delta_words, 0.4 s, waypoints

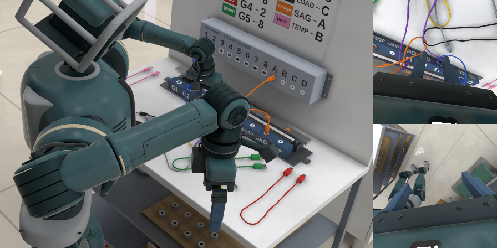R 105 679 749, 0 100 0, 5 0 -100, 110. L 145 956 1545, 15 97 18, -85 3 53, 34. Base. Camera 1090, 5 56 82, 100 -8 0

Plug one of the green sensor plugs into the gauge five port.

R right 0 L right 17 down 15 away 24 tipnear 7 ccw 27 tipleft 1 B500500500
